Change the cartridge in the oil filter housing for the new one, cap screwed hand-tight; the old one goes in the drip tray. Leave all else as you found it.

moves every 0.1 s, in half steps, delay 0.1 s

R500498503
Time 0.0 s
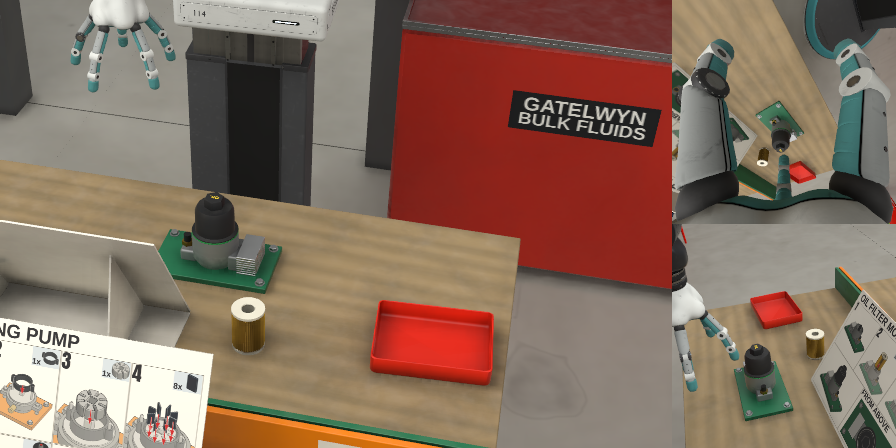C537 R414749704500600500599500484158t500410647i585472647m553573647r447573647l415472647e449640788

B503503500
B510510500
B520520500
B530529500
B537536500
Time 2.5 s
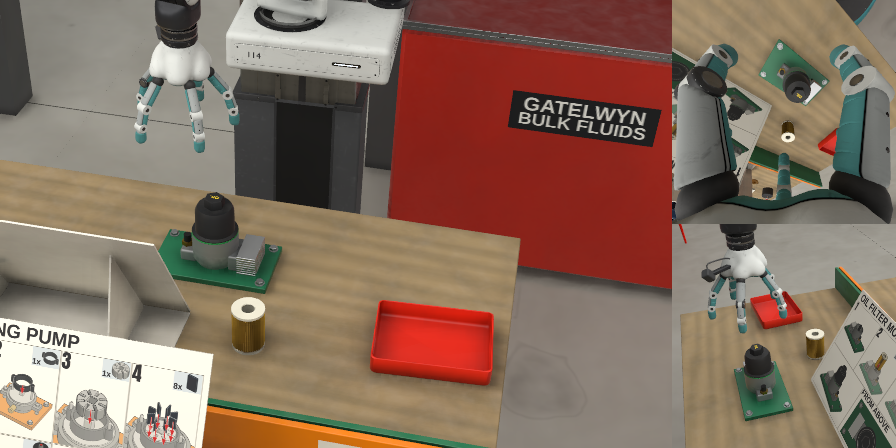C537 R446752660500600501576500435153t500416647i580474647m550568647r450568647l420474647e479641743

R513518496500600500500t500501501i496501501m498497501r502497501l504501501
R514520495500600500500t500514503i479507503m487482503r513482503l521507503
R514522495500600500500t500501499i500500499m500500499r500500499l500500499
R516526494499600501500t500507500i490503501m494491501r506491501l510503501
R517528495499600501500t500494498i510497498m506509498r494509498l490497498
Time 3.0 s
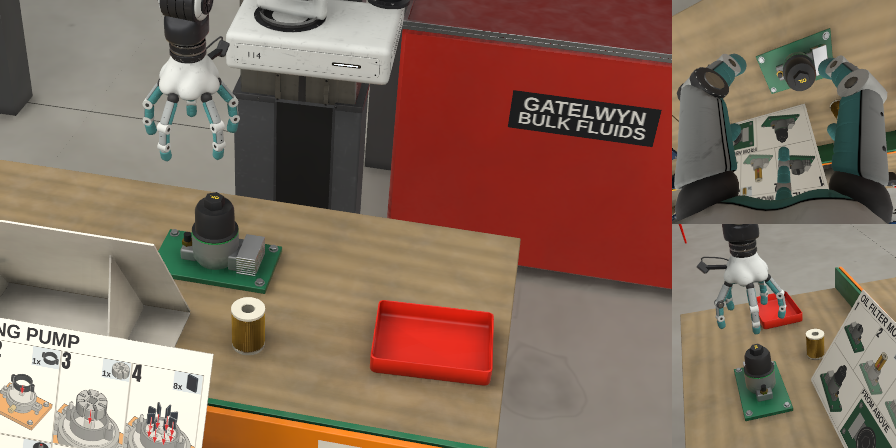C537 R450758658500600501492501400135t500423648i570477648m544560648r456560648l430477648e479642740

R517530495499600499500
R516530494499598499500r495507498
R516530494500598500500
R514528495500600500500
R511526498499602501500
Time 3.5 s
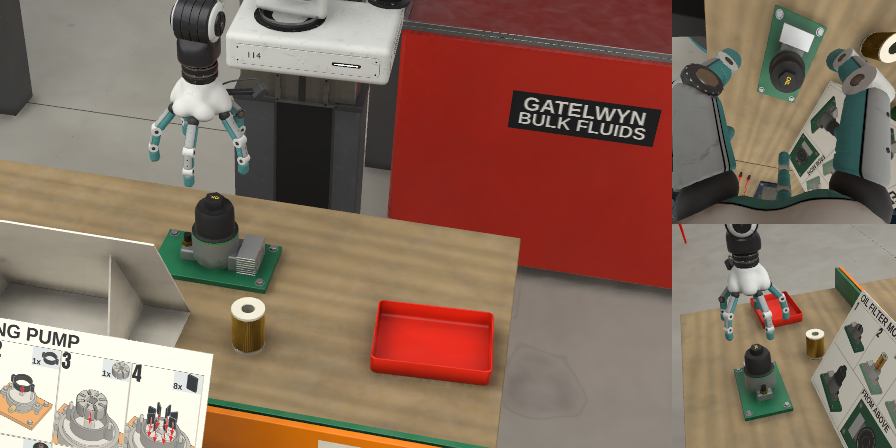C537 R455766656500600501415500447147t500418647i577475647m548566647r452566647l423475647e479643734

R508522500499602501500
R506520500499602499500
R504518499499602499500
R503516500500604500500
R501512501500598500500
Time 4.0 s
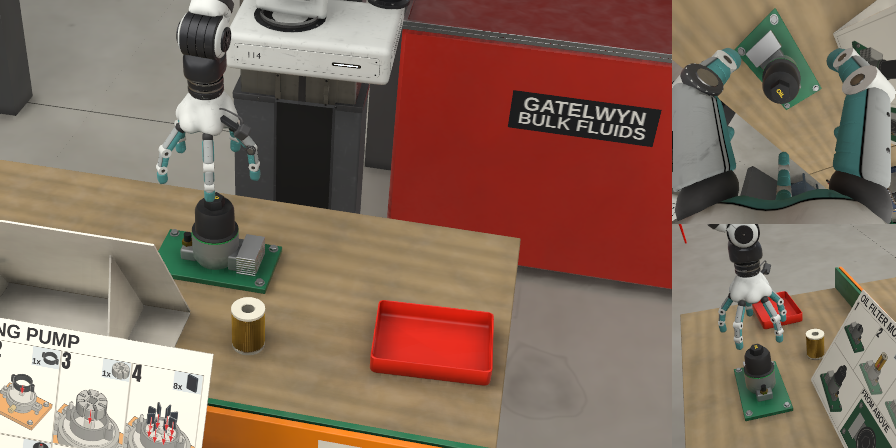C537 R457772655500600500405500530148t500418647i577475647m548566647r452566647l423475647e478645731

R500508503500584500500
R500506503500560500500
R500502503499528501500
hold
hold
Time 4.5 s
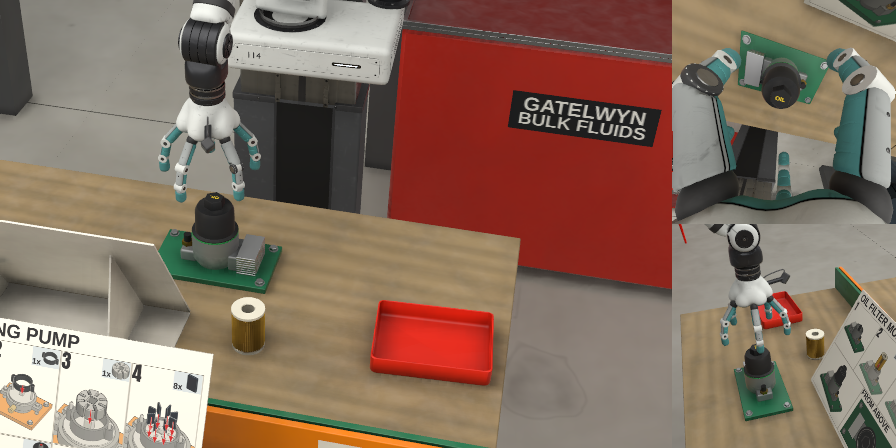C537 R457774655500600500434500575148t500418647i577475647m548566647r452566647l423475647e478645730

hold
hold
hold
R497496503
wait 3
R504516504500516500500t500505500i498500500m499498500r502498500l502500500
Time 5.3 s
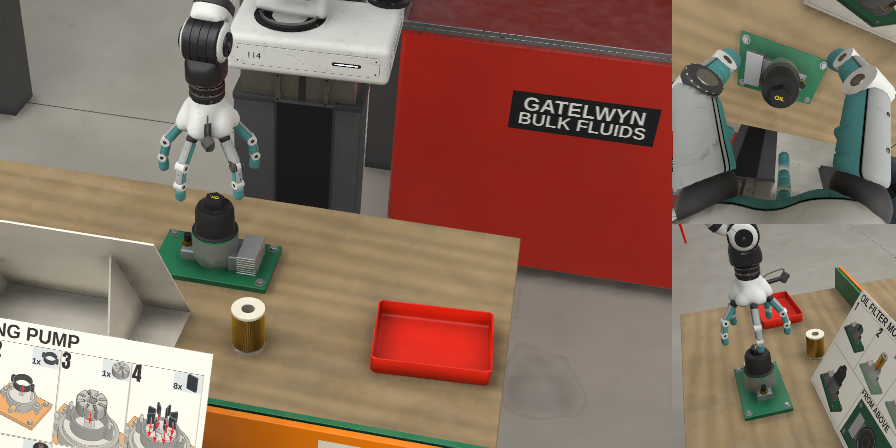C537 R457774655500600500434500575148t500418647i577475647m548566647r452566647l423475647e478645730

R507534505500534500500t500509500i495501500m497496500r504495500l505501500
R507552505500548500500t500511500i492502500m495493500r506493500l508502500
R507564505500558500500t500509500i490503500m494492500r506492500l510503500
R504568504499564499500i490503500m494492500r506491500l510504500
R501564504499562499500t500504500i490504500m494491500r506491500l510504500
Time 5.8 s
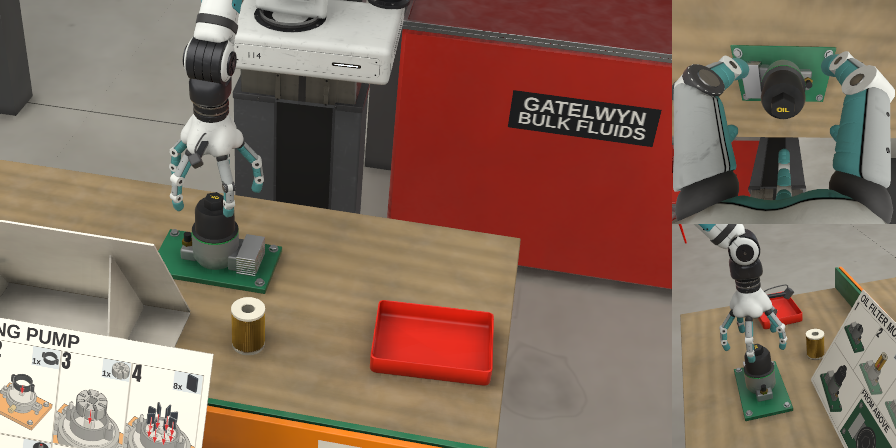C537 R458784655500600500463500593128t500430647i569477647m543560647r458559647l431477647e477648724

R498550504500554500500t500504500i490504500m494491500r507491500l510503500
R499534501499542501500t500506500i490504500m494491500r507491500l510503500
R499516501499524501500t500507500i490503500m494492500r507490500l511503500
Rt500508500i489503500m493491500r507490500l511504500
R500498503t500508500i489503500m493491500r507490500l511504500
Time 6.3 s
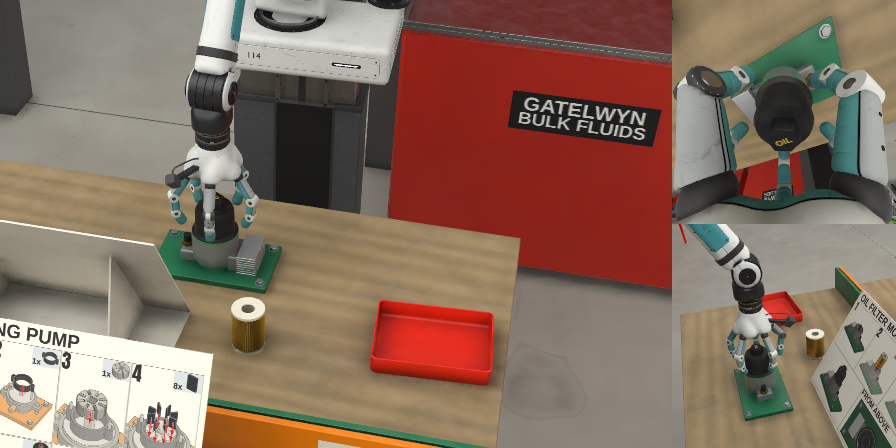C537 R459796656500600500506500600098t500439647i553483647m533545647r469543647l448483647e475653716

Rt500508500i489504500m493491500r507491500l511504500
Rt500509500i489504500m493491500r507491500l511503500
Rt500510500i494502500m496495500r503496500l506502500
Rt500511500m496495500r502496500l506502500
Rt500511500i499500499m497496499r500500499l501500499
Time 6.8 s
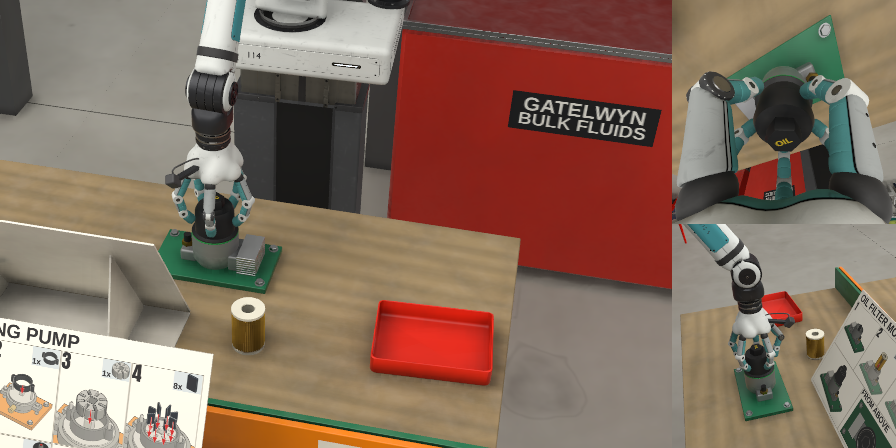C537 R459796656500600500505500600070t500453647i541487647m524534647r476533647l461487647e475653716

Rt500502499i492502498m496494498r504494498l507502498
Rt500511495i476508491m487481491r514481491l523508491
R500498503500496500500t500524489i462512480m478468480r523469480l538512480
R499498501500476500500t500531485i454515471m473463472r527463472l545515471
R499496501500452500500i455515472m474463473r527464473
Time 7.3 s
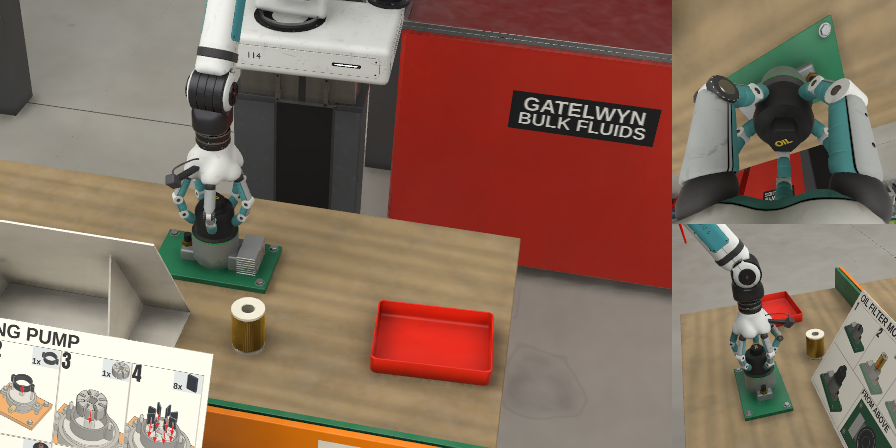C537 R459797656500600500502500600063t500459645i539487646m522532646r477530646l463487646e475653716

R499496501500426500500l544517472
R500494503500404500500i455513473r529465473
R498494504500396500500m477461473
R498494504500394500500
R497494503500394500500
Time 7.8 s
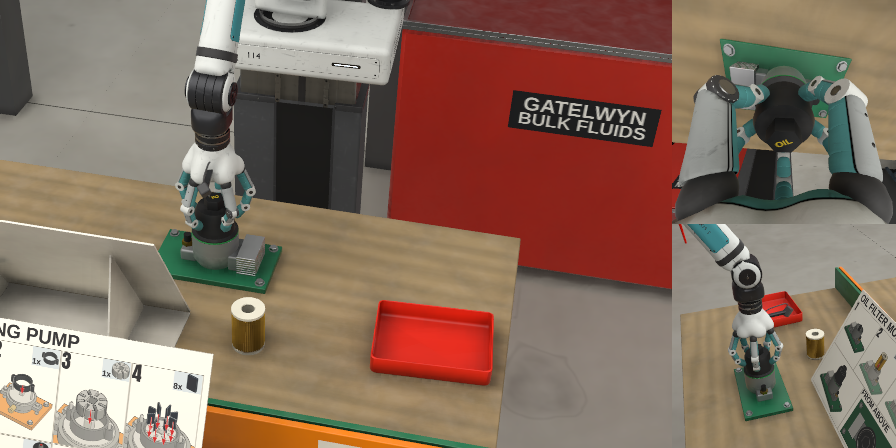C537 R458797656500600500432500573062t500459645i539487646m522532646r478530646l463488646e475653716

R497494503500394500500
R499494501500396500500
R499492501500396500500
R499492501501396499500
R499492501501396499500
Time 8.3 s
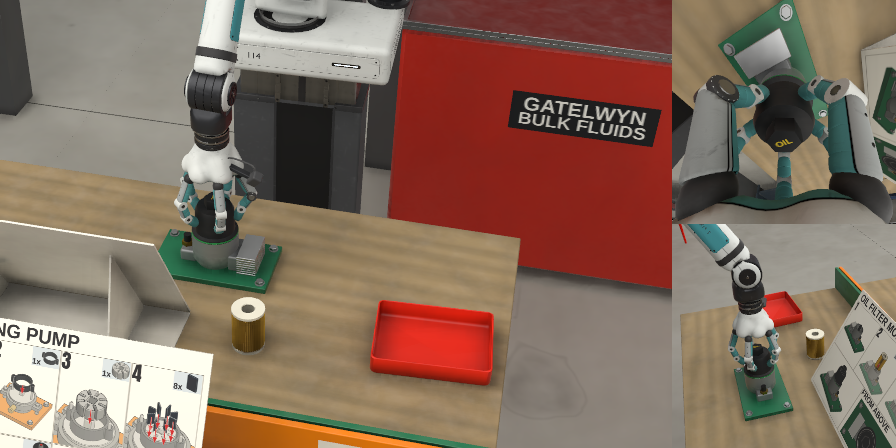C537 R458796655500600500401500484062t500459645i539487646m523531646r478530646l463488646e475653716

R500492503500394500500
R500492503500394500500i455516472m474463473r526464473
R500492503500396500500
R498490504500396500500
R498490504501396499500
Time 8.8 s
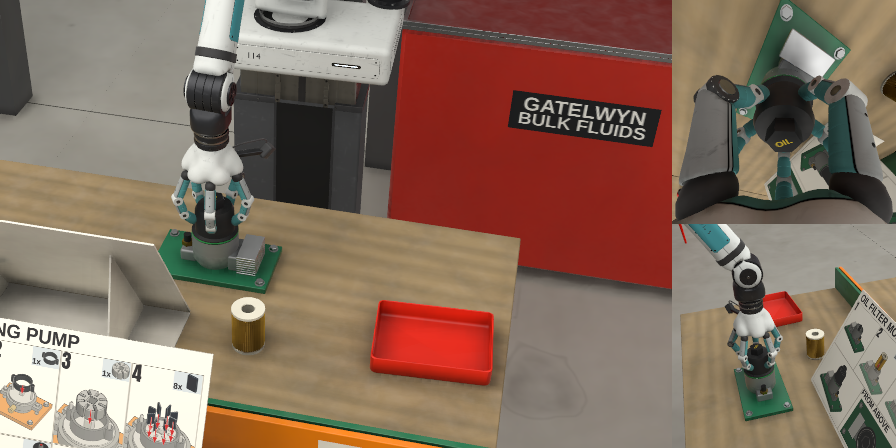C537 R458796655500600500458500409062t500460645i539487646m522532646r478530646l463488646e475653716

R500490503501396499500
R498490504500396500500
R498490504500394500500
R500490503500394500500
R498490504500396500500
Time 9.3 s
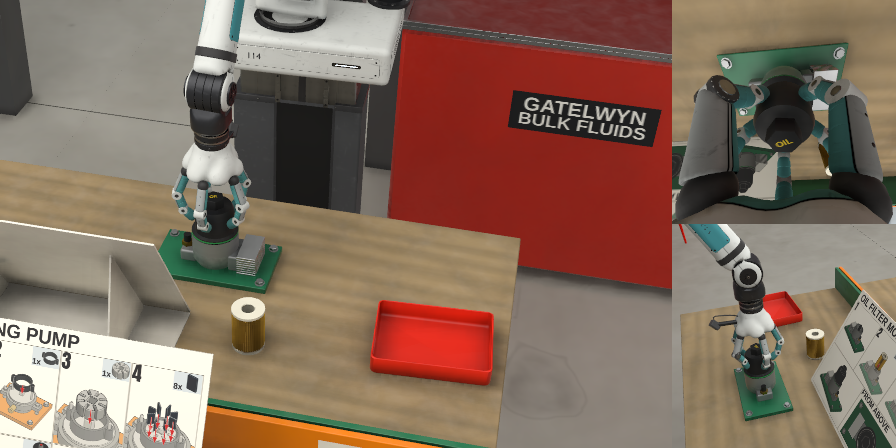C537 R458796655500600500552500415062t500460645i539487646m522532646r478530646l463488646e475653716

R498490504500396500500
R498490504500396500500
R498490504500396500500
R498490504500394500500
R498490504500394500500t500529487m476461473r527464473
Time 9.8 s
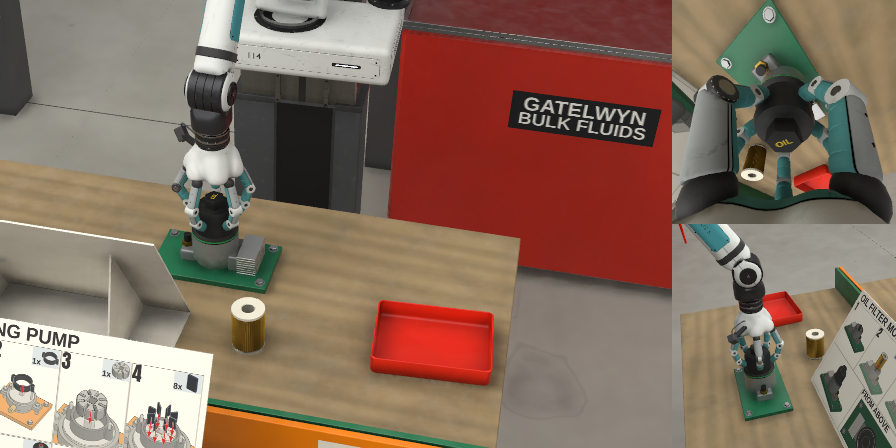C537 R459796655500600500599500485062t500460645i539488646m522532646r477530646l463488646e475653716

R498490504499396501500
R498490504499396501500
R497490503500402500500
R497490503500414500500
R497490503500436500500
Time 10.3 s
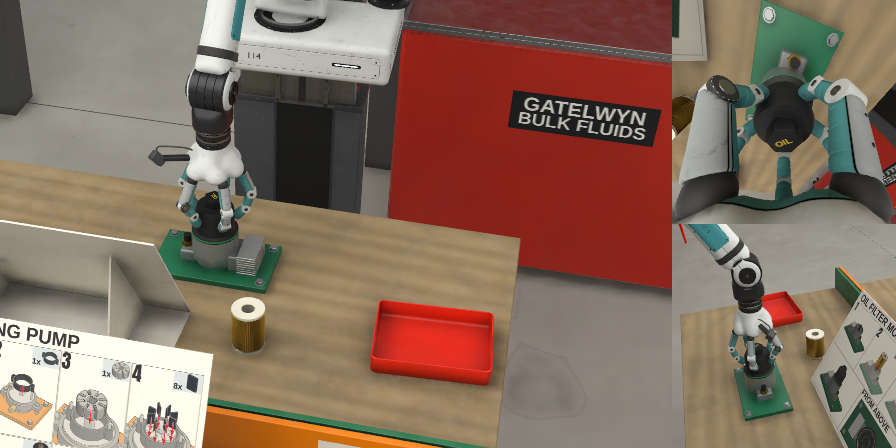C537 R459796655500600500563500577062t500459645i539487646m522532646r478530646l463488646e475653717

R497490503500468500500
hold
hold
R500498503500500500500
hold
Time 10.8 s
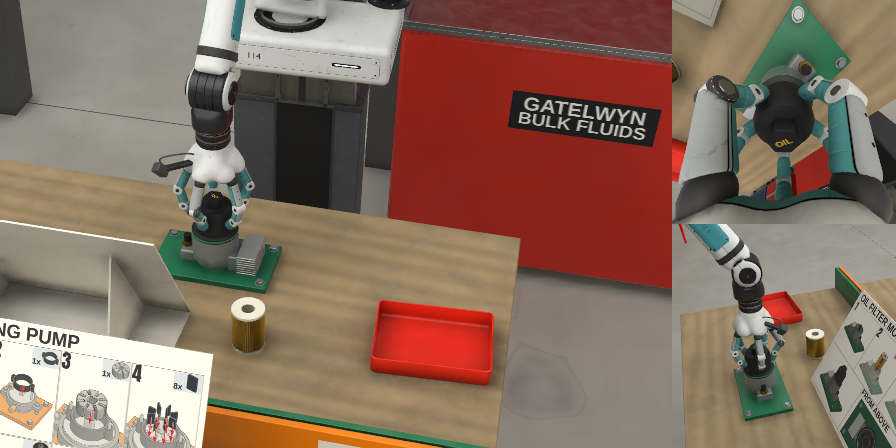C537 R459796655500600500545500589062t500459645i539487646m523532646r478530646l463488646e475653716

hold
hold
R497494503500504500500t500526489i459516477m477465477r525467477l540515476
R497490503t500512496i479508493m489482493r512484493l520507492
R499490501500504500500t500499500i500500501m500499500r500499500l501500500
Ri500500499m500500499r499500500l500499500
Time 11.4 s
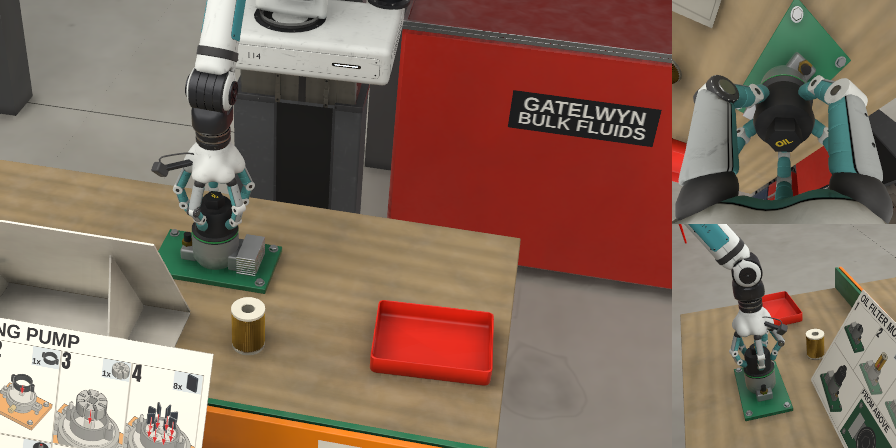C537 R459796655500600501547499588064t500458645i540486647m523532647r478531646l462488647e475653717

R497492503497504500500i500500499m500500499l500500499
R497496503497506500500t500500499i500500499m500500499r500500499l500500499
R497500503500522500500t500499500i501500500m500501500r500500499l499500500
R497500503501542499500t500495500i505499500m503504500r498504499l496499500
R497500503500570500500t500493501m504505500r495506500l493497500
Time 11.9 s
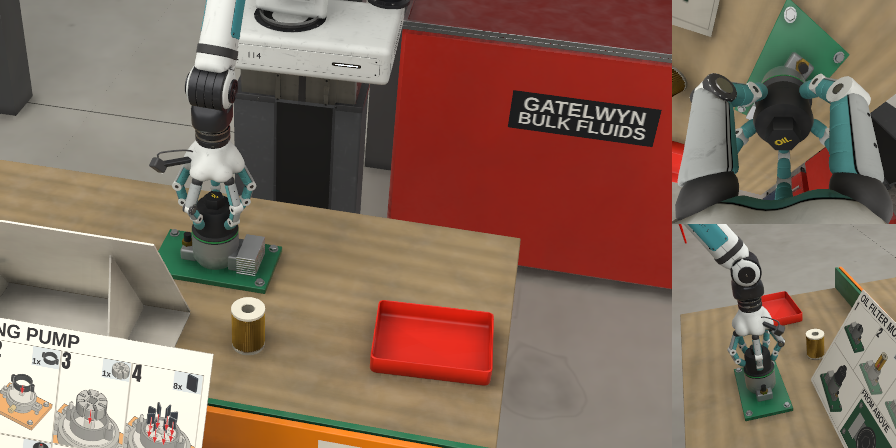C537 R459795655500600500561500579070t500455645i542486647m525535646r476534646l459487647e475653717

R497502503500592500500t500495501
R499500501500602500500t500499501r498503501l497499500
R499498501500604500500
R500498503500604500500t500502500l501500500
R500500503500604500500t500501500l501500500
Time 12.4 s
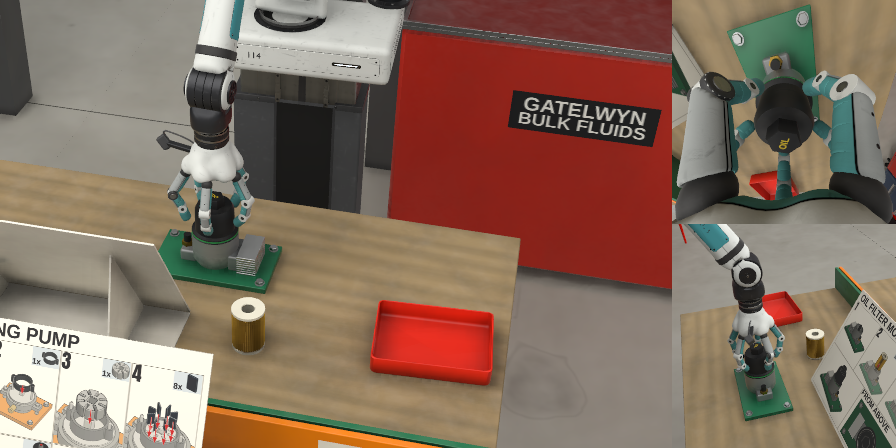C537 R458796655500600500600500499080t500452646i546485647m528539646r472539647l454485647e475653717

R500498503500604500500
R499498501500604500500
R499498501500604500500
R500498503500604500500
R500498503500604500500
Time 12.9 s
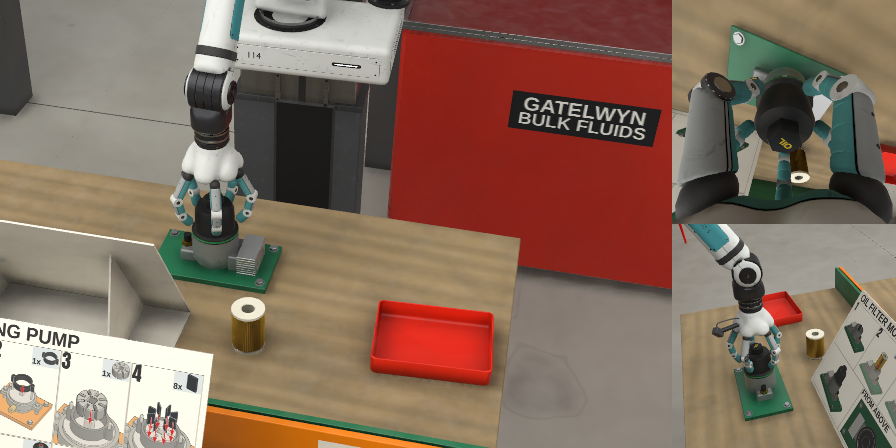C537 R458796655500600500563500423080t500452646i546485647m528539646r472539647l454485647e475653717

R499498501500604500500
R499498501500604500500
R499498501500604500500
R500498503500606500500
R498498504500606500500
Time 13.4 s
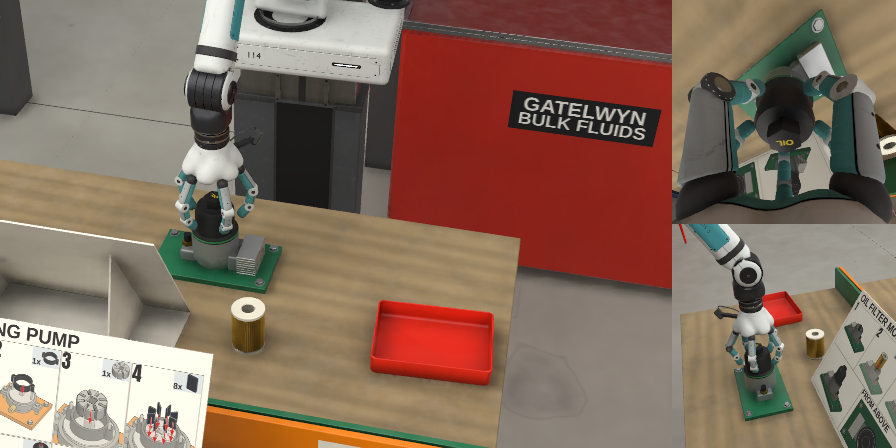C537 R458796655500600501462500407080t500452646i546485647m528539646r472539647l454485647e475653716

R498498504500604500500
R499498501497604500500
R499500501499604501500
R500500503500604500500
R500498503500604500500
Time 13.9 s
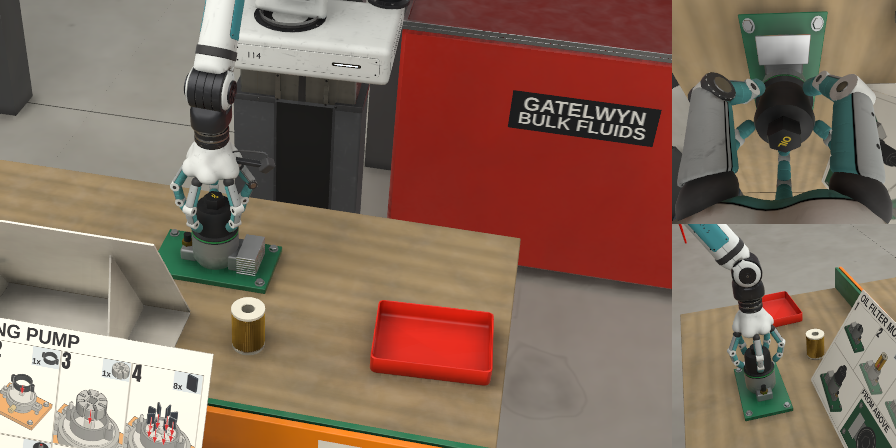C537 R458796656500600500402500479080t500452646i546485647m528539646r472539647l454485647e475653716

R499498501500606500500
R499498501500590500500
R500498503500550500500
hold
hold
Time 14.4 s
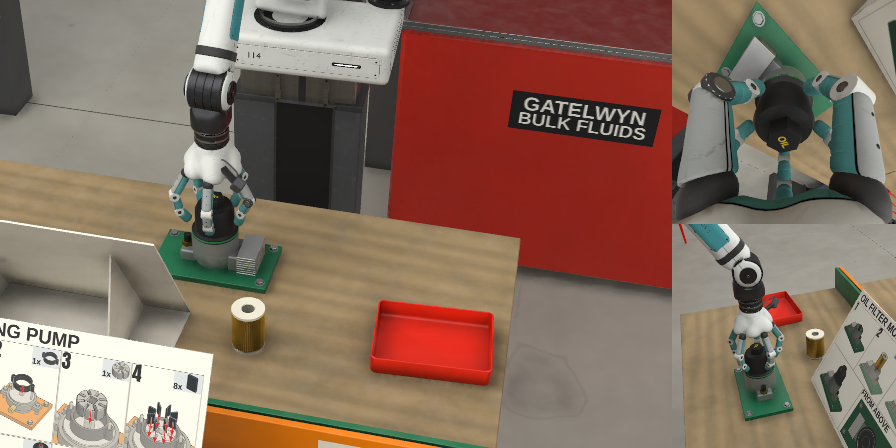C537 R458796656500600501408500540080t500452646i546485647m528539646r472539647l454485647e475653717

hold
R499498501499498499500t500503500i498501500m499498500r502497500l503501500
R499498501499496499500t500506500i494502500m496495500r504495500l506502500
R497498503500494500500t500509500i491503500m495493500r505492500l509503500
R497500503500492500500t500505500i495502500m497496500r503496500l505502500
R500500503500478500500t500499500i499501500m497497500r503496500l501501500
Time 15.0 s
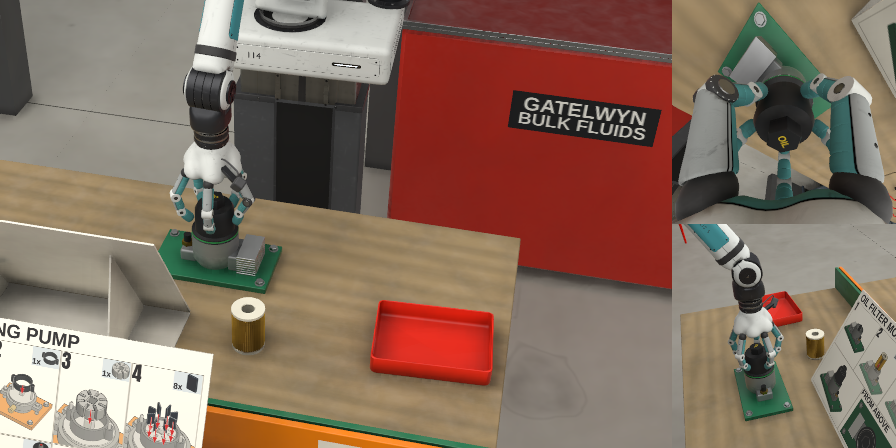C537 R458796655500600500407500537068t500458647i540487647m525534646r476533647l460487647e475653717

R500498503500458500500t500506498i492502497m496494498r505493497l509503497
R497498503500430500500t500520493i474508490m485479490r516478489l527509489
R499498501500408500500t500532486i459512478m476467479r524466478l540513478
R499496501500398500500t500535483i455514473m474464474r527463473l544514473
R500496503500396500500
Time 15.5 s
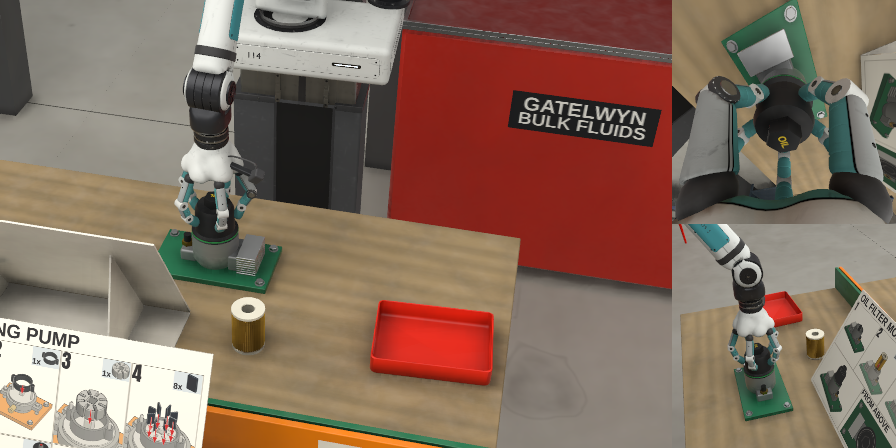C537 R458796655500600500402500479063t500460646i538488646m523532646r477531646l462488646e475653716

R498494504499396499500
R498494504499394499500i457513474
R497494503500394500500
R498494504500396500500
R498494504500396500500
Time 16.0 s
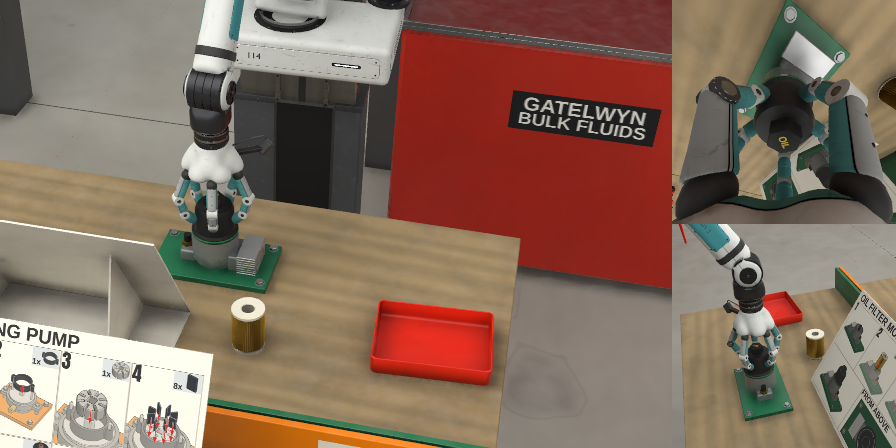C537 R458796655500600501463500407063t500460646i538488646m523532646r478532646l463489646e475653717

R498494504500396500500
R498492504500396500500
R498492504500396500500
R498492504500394500500
R498492504501394499500i456512474m475463474r526463473l544511474
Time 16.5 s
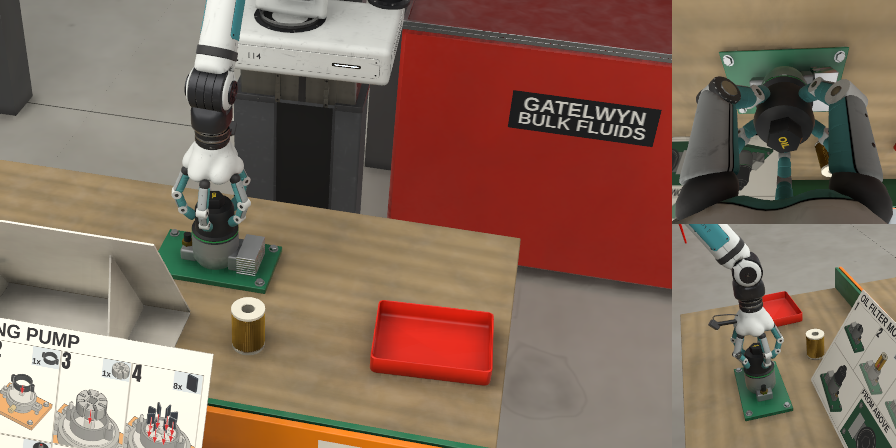C537 R458795655499600500556500417063t500460646i538489646m523532646r478532646l462489646e475653717

R498492504501396499500
R498492504500396500500
R498492504500396500500
R497492503500396500500
R497492503500396500500
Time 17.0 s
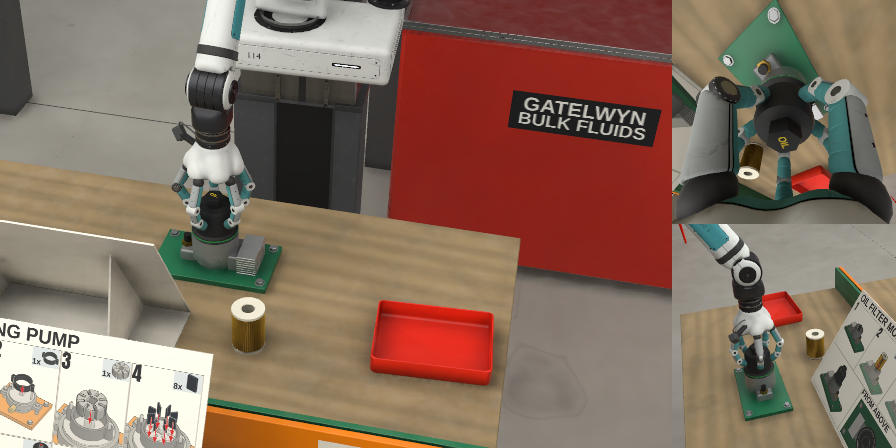C537 R459795655500600500599500490063t500460646i538488646m523532646r477531646l462488646e475653717

R497492503500394500500
R497492503500394500500
R497492503500396500500
R497492503500412500500
R497492503500450500500
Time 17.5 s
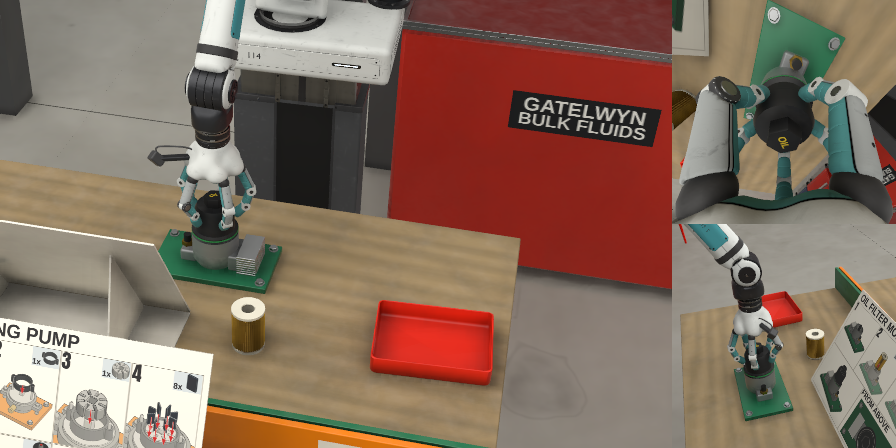C537 R459795655500600500557500582062t500460646i538488646m523532646r478531646l462488646e475653717

hold
hold
R500498503500500500500
Ri456511474
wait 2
Rt500532485i458511476m476465477r525465476l542511476
